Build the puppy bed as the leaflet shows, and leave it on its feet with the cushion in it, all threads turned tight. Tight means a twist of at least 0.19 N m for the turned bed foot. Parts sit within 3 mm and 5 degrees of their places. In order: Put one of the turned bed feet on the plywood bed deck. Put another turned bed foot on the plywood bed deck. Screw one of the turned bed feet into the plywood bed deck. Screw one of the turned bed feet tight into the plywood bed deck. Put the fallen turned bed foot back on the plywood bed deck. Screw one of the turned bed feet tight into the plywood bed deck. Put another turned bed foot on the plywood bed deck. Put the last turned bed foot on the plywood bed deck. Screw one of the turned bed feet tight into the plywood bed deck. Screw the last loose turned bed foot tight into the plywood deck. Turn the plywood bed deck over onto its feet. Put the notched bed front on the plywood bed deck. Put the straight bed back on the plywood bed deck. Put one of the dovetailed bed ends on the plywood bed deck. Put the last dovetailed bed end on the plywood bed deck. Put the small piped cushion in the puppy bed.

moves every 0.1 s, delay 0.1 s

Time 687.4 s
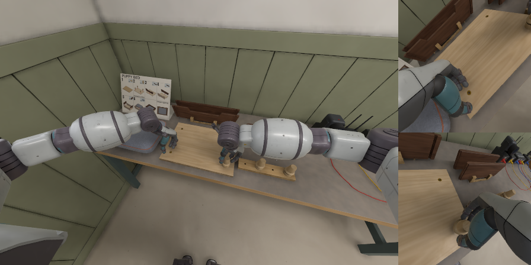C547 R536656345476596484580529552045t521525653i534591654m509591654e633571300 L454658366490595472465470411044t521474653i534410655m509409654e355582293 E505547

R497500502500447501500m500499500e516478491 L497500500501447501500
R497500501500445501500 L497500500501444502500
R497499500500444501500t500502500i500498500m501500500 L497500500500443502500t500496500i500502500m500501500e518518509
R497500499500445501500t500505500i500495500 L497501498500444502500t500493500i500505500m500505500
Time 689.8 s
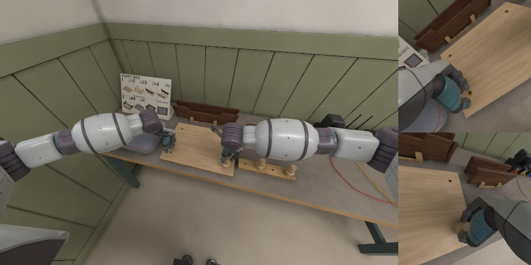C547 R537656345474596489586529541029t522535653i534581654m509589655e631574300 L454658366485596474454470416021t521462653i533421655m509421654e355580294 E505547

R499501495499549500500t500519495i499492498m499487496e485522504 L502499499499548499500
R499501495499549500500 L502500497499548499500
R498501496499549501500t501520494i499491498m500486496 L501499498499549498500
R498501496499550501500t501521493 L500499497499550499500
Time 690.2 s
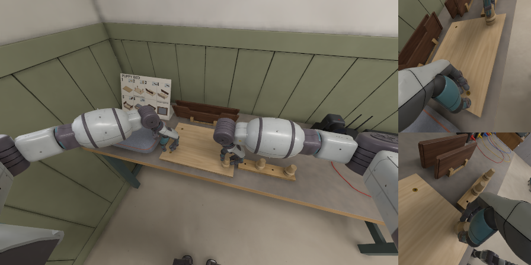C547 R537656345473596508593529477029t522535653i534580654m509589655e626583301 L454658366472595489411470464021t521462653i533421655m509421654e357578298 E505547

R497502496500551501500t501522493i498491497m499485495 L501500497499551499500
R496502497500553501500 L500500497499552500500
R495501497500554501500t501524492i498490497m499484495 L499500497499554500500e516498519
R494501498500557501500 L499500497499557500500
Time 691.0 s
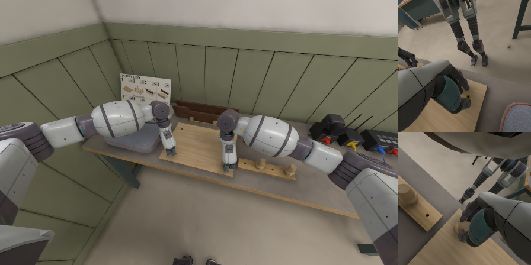C547 R536656345509596528476529407029t522535653i533580654m509589655e624599293 L454658366491596528466470589021t521462653i533421655m509421654e369577311 E505547

R496502504502564501500t501526491i499489497m500483495 L497501501499563501500t500501500m500499500
R497502505502563501500t500512497i499495499m500492498 L497500502500562501500t500504500i500496500m500496500
R498501505502561500500t500500499i500501500m500501500 L497500502500561501500t500508500i500493500m500493500e504487508
R499502504502546499500t500499500 L498500501500546501500t500510500i500490500m500490500
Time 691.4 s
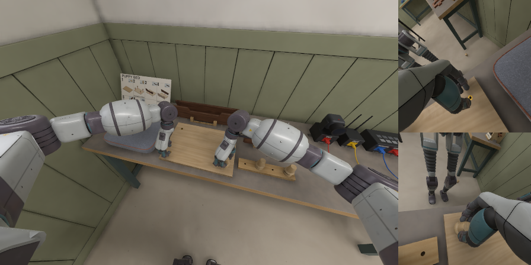C547 R536656344526596510413528460029t522535653i534581654m509589655e629604283 L454658366516595525547470583026t521465653i533419655m509419654e372573315 E505547

R500502503502523500500i500501500 L499499501500523501500t500508500i500492500m500492500
Rt500499500m500501500
R500501502501501500500t500499500i499502500m500502500
Rt500494500i499507500m500505500
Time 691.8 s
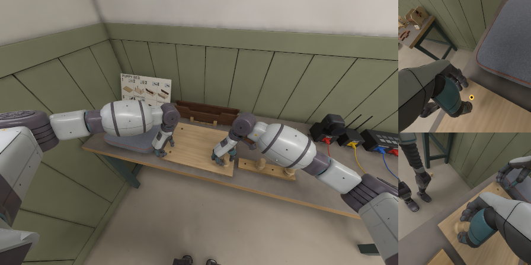C547 R536656345529596503405529489033t522533653i534582654m509591655e631605280 L453658366522596519571470564044t521474653i533410655m509410654e372571316 E505547

Rt499492500i499509500m500503500
R501501501501495500500t499496500m500499500 L501501500500495500500t500502500i500499500m500499500
R501500499500475500500t500496501i500506501m500502500 L501501500500475500500t500505500i500495500m500495500
R501499498500454500500t500494501i500506501m500506500 L502500499500454501500t500508500i500492500m500492500
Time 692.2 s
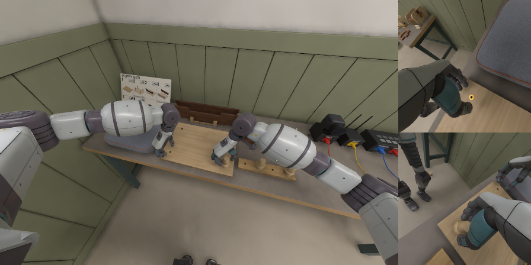C547 R536657345529596505406529484045t521526653i533591654m509593655e630604281 L454658366521596521567471568046t521475653i533409655m509409655e372572315 E505547

R500500498500443500500t500491500i500508500m500509500 L502500499500444501500t500509500i500492500m500492500e498510495
R501501498499441499500t500492500m500507500 L503502499500443500500t500506500
R502504498499442499500m500503500 L503504500500442500500
R502506498499442499500t500497500m500500499 L503507500500442500500e490509487
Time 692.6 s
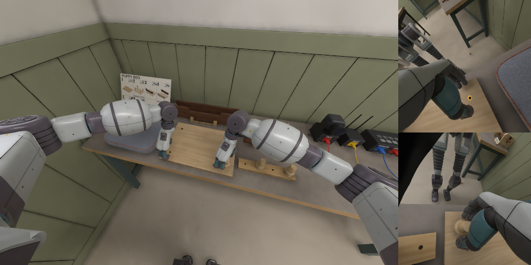C547 R536657345517596525445530422063t521517654i533599654m509602655e626600290 L454658365499596529500471596064t521484653i533400655m509400655e371577312 E505547

R503509499499441499500m500498500 L502509501500442499500e487507485
R503509500499441499500 L502509502501442499500e484506482
R502510500499441499500 L501511502501442499500e483506481
R502509501500442499500 L501509502501443500500
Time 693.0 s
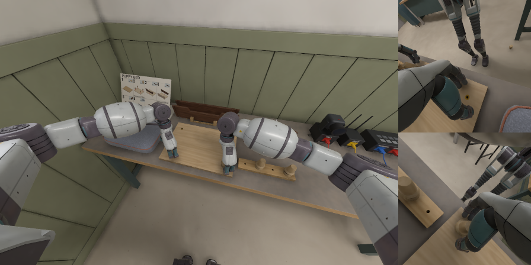C547 R536661345493596529520529407064t521516653i533600654m509601655e623595297 L454662366477596519429470564064t521484653i533400655m509400655e366580307 E505547

R503505501500444500500 L500505502501445499500
R503502502500446499500 L500504503501447500500
R502500503500449499500 L499504504501449500500i500497500
R501500503500451499500 L499504504502451500500i500496500m499498500e487499485
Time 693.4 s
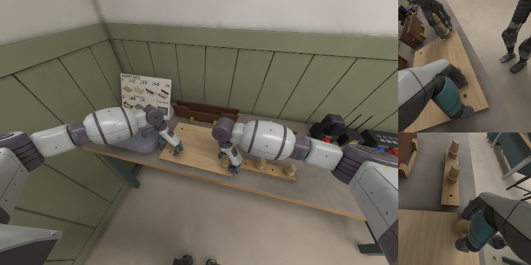C547 R536662345475596516581530449064t521516653i533600654m509601655e624588301 L454663366471596497405471497063t521484653i534402654m509401654e360581300 E505547

R501500503500452500500 L497504503502452501500
R500499503500453500500 L496503503501453501500i500495501m500498501
R500499503500453500500e512476501 L497504503501453501500i500495501
R499500503500453500500 L497504502501453502500i500494501m500499501
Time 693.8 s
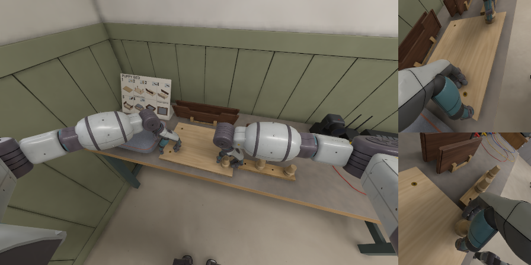C547 R536663345471596496595529511064t521515653i533600654m509601655e628579301 L454663366479596480428471437064t521485653i534402654m509400654e356581295 E505547

R499500503500452500500 L496504502501452502500
R498500503500451501500 L495504502500450502500e503511496
R498499503500449501500 L494505501500449502500i499494500e507513499
R497499502500447501500t500503500i500497501m500497500 L494505500500447502500t500496500i500502500m500503500e510516502
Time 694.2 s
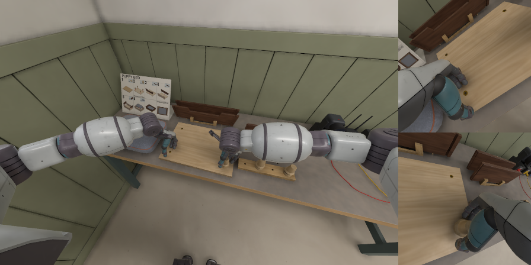C547 R536663345480596479566529570064t521515653i533600654m509601655e634570299 L454663367497596471484471406065t521485653i534400655m509399655e357586293 E505547

R497500501500445501500t500507500i500494501m500493500 L495505499499444502500t500493500i500507500m500507500e515521505
R497500501500444501500t500510500i500491500m500490500 L495504498499443502500t500490500i500511500m500510500e519523508
R497498502500445501500t500511500i500490500m500489500 L496503498499445503500t500489500i499510500m500510500e521523509
R497499500500447501500t500511500i501497500m500489500 L498502498499448503500t500490500i500510500m500511500e523523509
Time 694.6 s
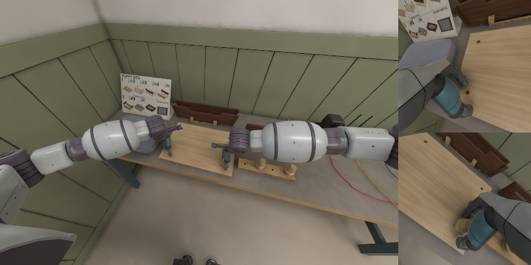C547 R536662345502596471497529596048t521523654i533593655m509592655e639561297 L454663366519595477555470422047t521477653i534410655m509408655e363594294 E505547

R497499499499450502500t500509500i500500499m500499500 L499501497499451502500t500491500i500505500m500505500
R497500498499453502500t500506498i500493498m500496498 L499501497499453502500t500497500i500504500m500505500
R498500498499468501500t501519494i498484497m500489495 L499501497499467502500t500497500
R499500498499486501500t504531489i498478495m499481493 Lt500496499i499503499m500504499
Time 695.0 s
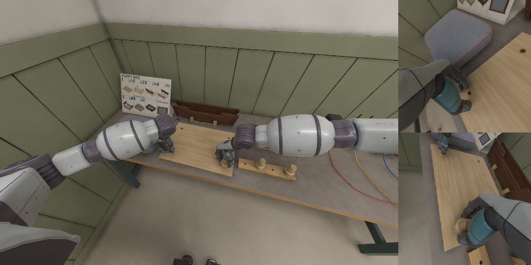C547 R536663346520596479437529572040t521530653i534593654m509589655e638554299 L453664366529595493592470475030t521468653i534417655m509416655e371603296 E505547

Rt504532489 Lt500501500i500501500m500501500
R500500498499502501500t504534489i498477495m499479493 L500500499500502500500t500499500m500501500
R501500499500515500500m500480493 L500500500500514500500t501491498i500504499m500504498e493490501
R501500499499532500500 L500500501500531500500t500499500i500499500m500499500
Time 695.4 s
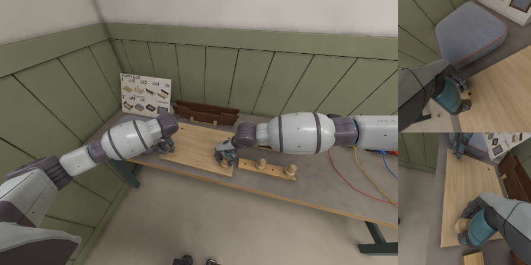C547 R536663346520596480434529569037t521531653i534591655m508587654e639555298 L454664366529595493593470478027t521466653i534419654m509419654e371602296 E505547

R502500499499544500500e501516496 L501499502500544500500m500498501
R503500499499550500500 L502500501500550499500
R503500499500553499500 L502500502500552499500e479476494
R503500499500556499500 L502500501500555499500
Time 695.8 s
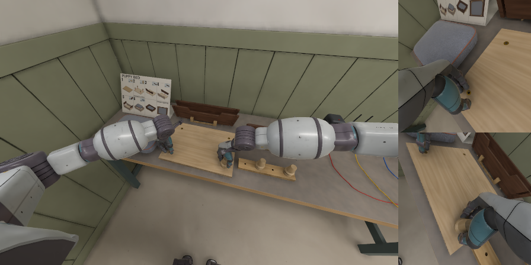C547 R536662345504596471485529595037t520531653i535590655m508587654e639562296 L454664366519596478563471428027t521465653i534418654m509418655e363593295 E505547

R502500500500558499500 L503500501500556499500
R502500500500557500500t506535488e485522509 L503501500500556499500
R502500500500555500500 L502500500500554498500
R502500500500553499500 L502500499499552498500e491482500
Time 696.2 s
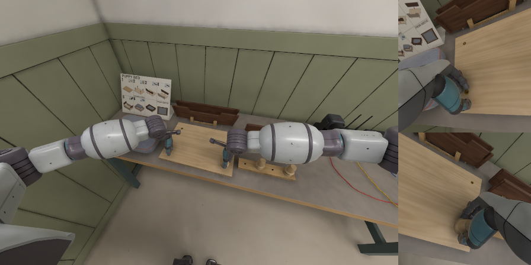C547 R536663345482596477556529577037t520530653i535589655m508586654e634571299 L454664366497596471494471405027t521465653i534418654m509418655e358586293 E505547

R502500500500551499500 L502500499499550498500
R501500500500550499500 L503500499500548498500
R501500499500549500500 L502501498499547498500
R501500499500548500500e487520503 L501501498499547499500
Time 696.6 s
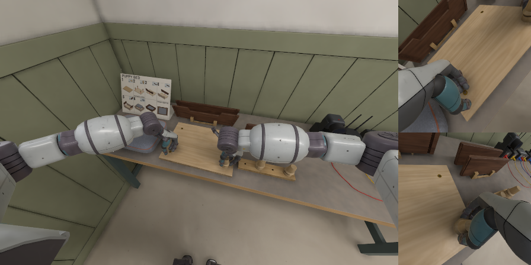C547 R536663345471596496595529514037t520530653i535589655m508586654e628580300 L454664366477595481428470437027t521465653i534418654m509418655e357581295 E505547

R501500499500548500500 L502500498499547499500
R500500499500549499500t508536487m500483493 L502500498499548499500
R500500499500550500500e491509503 L501500498499549499500e512497515
R500500499500552500500e495490509 L501500497499551499500
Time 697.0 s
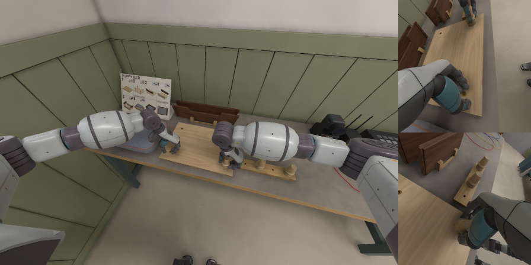C547 R536663344474596513587529459037t520530653i535589655m508586654e624587301 L454664366471596497405471488027t521465653i534418654m509418655e360580300 E505547

R500500499500546500500e498489507 L501500498499545500500
R501500500499528500500 L501501499499526500500
L501500499499509500500
R502500500500502500500 L500500499
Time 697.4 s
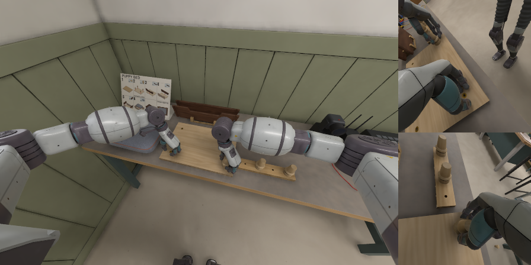C547 R536663344483596524556529422037t521529653i535589655m508585654e623584303 L454664366473596511411471534027t521465653i533418654m509418655e363579303 E505547

hold
hold
R501500499500522500500 L500500499500518500500
R500500499500543500500 L500500498500537500500
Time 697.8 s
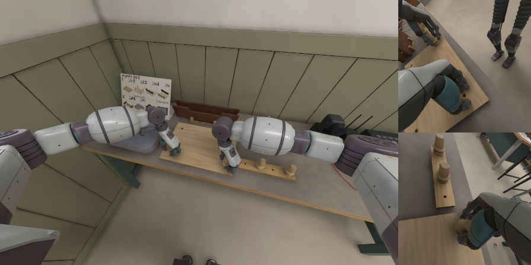C547 R536663345483596524555529421037t521529653i535589655m508585654e624585302 L454664366473596511411471536027t521465653i534418654m509418655e364580304 E505547

R500500499500554500500 L500500498500546500500
R500500499500555500500 L499500498500547500500e514496516
R500500498500555500500 L498500498499547501500
R500500499500555500500e513509482 L497500499499547501500
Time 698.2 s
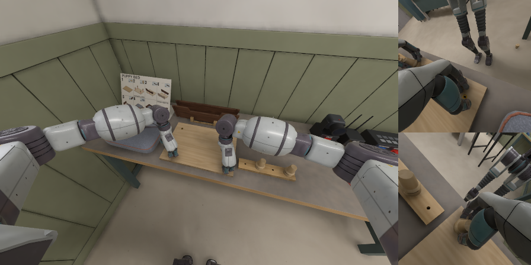C547 R536663345504596529488529405037t521529653i535588655m508585654e626591297 L454664365486596526451471582027t521465653i533418654m509418655e369579310 E505547

R500500499500555500500t508537488i496480494m500484494 L498499499500546501500
R500500500500555500500 L498499500500546500500
R499500500500555500500 L498500500500547500500e508491510
R500500500500551500500 L498500500500544501500
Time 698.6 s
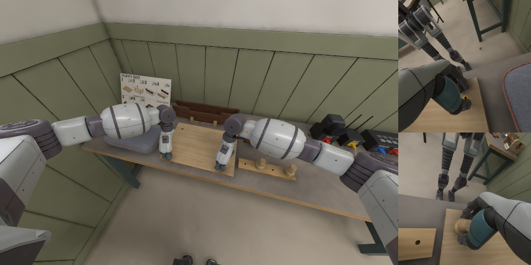C547 R536663345523596518426529440037t521529653i534588655m508585654e631594289 L454664366505596529511471595027t521465653i533418654m509418655e372576314 E505547

R500500499500533500500 L499499500500528501500
R500500498500514500500 L500500499500511501500
R500500498
R500500498500501500500
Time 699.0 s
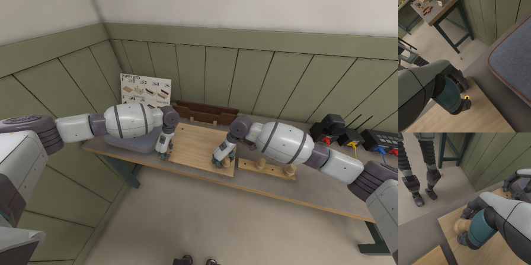C547 R536663345528596509408529472037t521529653i534588655m508584654e633596286 L454664366513596526543471586027t521465653i533418654m509418655e373575315 E505547

Rt506529492i497484496m501488496 Lt500503500i500498500m500498499
Rt502510498i499495499m500496499 Lt500506500i500495500m500495499
Rt500499500i501500500m500501500 L500500500t500509500i500492500m500492500
Ri500501500 Lt500510500i500489500m500490500
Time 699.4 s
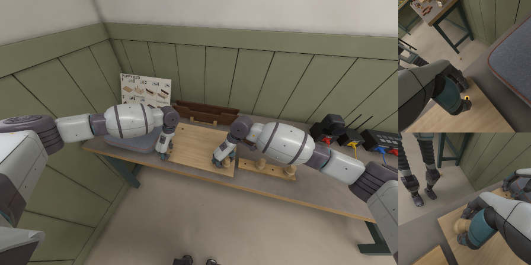C547 R536663345528596509408529472038t521528653i534589655m508585654e633596285 L454664366513596526542471586034t521469653i533415654m509414654e373575315 E505547

R500500498500497499500m500501500 L500500500500496500500t500511500i500485500m500489500
R501500497500478499500t501500500i500501500m500501500 L501501499500477500500t500510500i500482500m500489500
R501500497499457500500t500498500i500503500m500503500 L502502499500457500500i500483500
R502499498499445500500t500493500i500506500m500507500 L502503499500445500500i500487500m500495500e492509490
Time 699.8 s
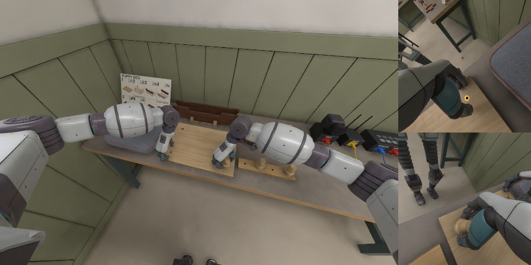C547 R536663345526596515416530455043t522526653i534591655m507587655e631595289 L454663366507596528524471593060t521482653i533402654m509401654e373577314 E505547

R502499499499443499500t500490500i500509500m501512500 L503503500500442500500i500489500
R502499500500443499500t500490500i500510500m501511500 L504504501501441499500i500491501m500498501
R503499500499443499500t500495500i500506500 L504504501501442499500m500500501e483506482
R503499501499443499500i500501500 L503505501502442499500i500494501e481502481
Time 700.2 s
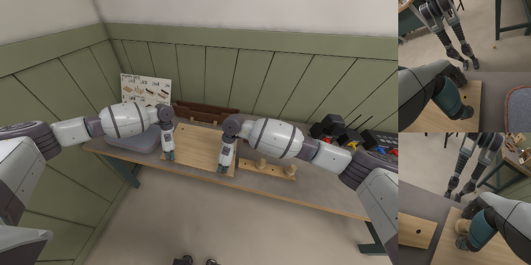C547 R536663345507595529475530408064t521516653i534602655m508599655e626591297 L454663366484596524450471582067t521484653i535396654m509398654e368579309 E505547

R503499502500443499500i500498500 L503505504502442500500i499496500m500501500e481502481
R503500503500445499500e495482515 L502506505502443500500i498497500e481502480
R503500503500447499500t500502500m501499500 L501506504502445500500t500499500m500501499
R503499503500449499500t500506500i500496500m501495500 L500505504503447501500t500496500i499502501m500504500
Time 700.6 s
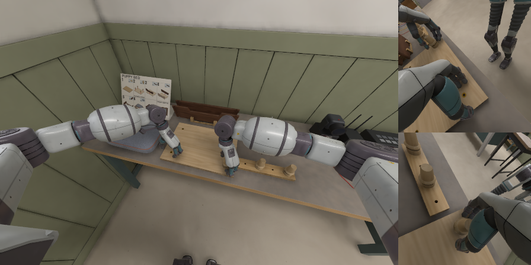C547 R536663345484595526548530418065t521515653i534601655m509601655e624584303 L454663366472596504407471522066t521484653i535397654m509399654e362579303 E505547

R502500502500451499500t500509500i500493500m500492500 L499505504502450501500t500492500i499507500m500508500
R502500503500452499500t500511500i500490500m500490500 L498505504502451501500t500490500i499509500m500510500
R501499504500453499500t500510500i500490500m500490500 L497504504502451501500t500490500i499510500m500511500
R500499504500453500500t500509500i499500500m500501500e507478503 L498503503502451501500t500491500i500510500m500511500e492502489
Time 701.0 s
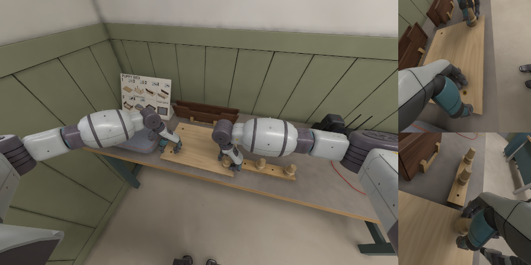C547 R537663345472596509590529469047t521525653i534593655m509592655e625577304 L454663366475596485415471456047t521476653i534407654m509408654e357580296 E505547

R498499504500453500500t500499500i499497499m500498499e508477501 L498502502501451501500t500492500i500509500m500505500
R498499504501452500500t501509497i499491498m500492497e510479499 L497501502501452501500t500498500i500503500m500504500
R498500502501464500500t502523493i499483497m500484495e509485497 L498500501501464501500t500497500i500503500
R499501500500483501500t503532490i498481496m499480494 L499502499501482501500t500497499i500501500m500502499
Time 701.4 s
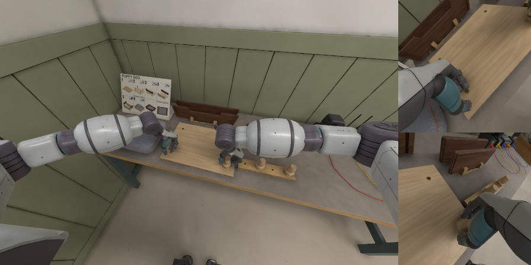C547 R537662345473596490591528532039t522531652i534590654m509592654e629569304 L454664366489595472461470413031t521468653i534416654m509417654e356583294 E505547

R498500500500497501500t503531490 L500500500501496500500t501485496i499507498m500508497
Rt503533489i498480495m499479493 L500502499500501500500t500499500i500501500m500501500
R498500499500503500500 L499501500500503500500t501494499i500502500m500503500
R499500499500505500500 L500500500500504500500t502486496i499507499m499506498
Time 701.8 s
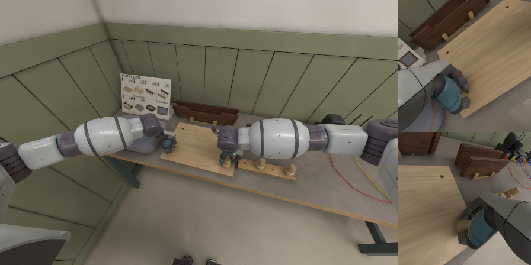C547 R537662345474596489588529538037t521532652i534589654m508591654e629569304 L454664366490596472468470410020t522461652i533420653m509421653e356583294 E505547

L500500500500503500500t500503501i500498501m500498501
Lt499510503m500495502
Li501495501
hold
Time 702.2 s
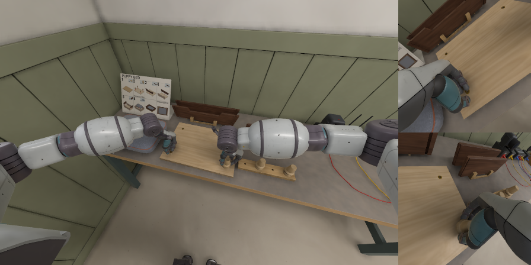C547 R537662345473596490589529535037t521532652i534588654m508591654e629569304 L454664366489596473465471411023t522463653i533419654m509419654e356583294 E505547

Lt500502500
hold
hold
R499501498500513501500 L500500499500512500500
R499501497500532501500 L501501499500531500500
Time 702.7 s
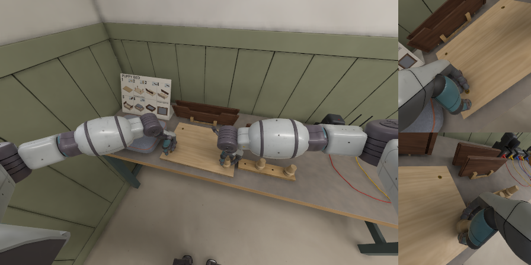C547 R537662345472596491591529530037t521532652i534588654m508591654e629570304 L454664366488596473460470413027t521466653i534419654m509418655e356582294 E505547

R498501497500545500500 L501500499500544500500
R498501497499549500500 L502500498500548499500
R498501497499546500500 L501500498499545499500
R498501498499530500500 L501500499499529499500
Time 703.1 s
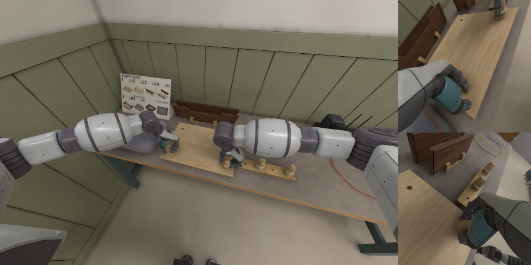C547 R537662345473596511589529466037t521532652i534588654m508591654e625578304 L454664366473596487414471459027t521466653i534419654m509418655e357580297 E505547

R498501498500513500500t506533488m500479493
L500500500500502500500
hold
R498501500
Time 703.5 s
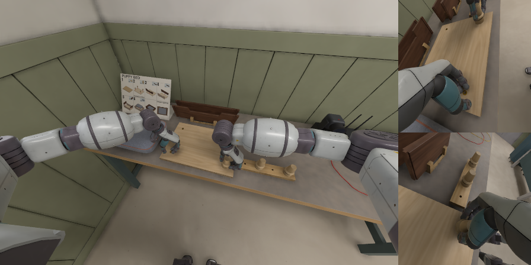C547 R537662345474596513588529462037t522532652i535588654m509590655e625579304 L454664366473596489412471463027t521466653i534418654m509418655e358580297 E505547

R498501500499504500500e498499503 L500500500500503500500
R497501499499520500500 L500500499500519500500
R497501498500537500500 L500500498499536500500e508496512
R496501498500548501500 L500500498499547499500
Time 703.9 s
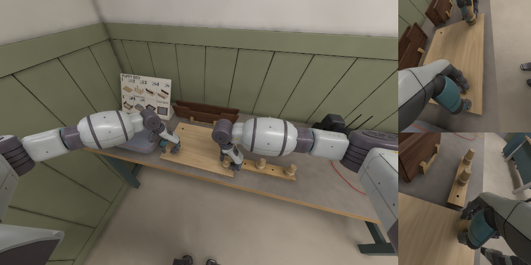C547 R537662345478596518575529441037t523532652i535588654m509590655e624581304 L454664366471596496405471486027t521466653i534418654m509418655e359579299 E505547

R496501499500552501500 L500500498499551499500
R496501499500541500500 L500500498499540500500
R497501500500521500500t503532489 L500500499499520500500
hold
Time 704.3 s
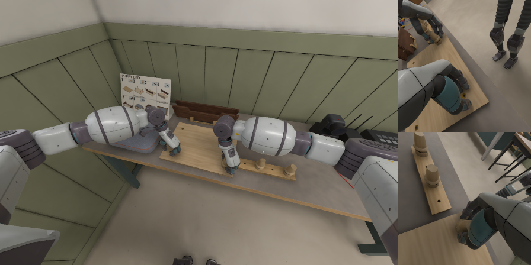C547 R536662344490596528535529411036t523532652i535588654m509590655e624587301 L454664366473596511411471536027t521466653i534418654m509418655e363579304 E505547

hold
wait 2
L499501501
hold
hold
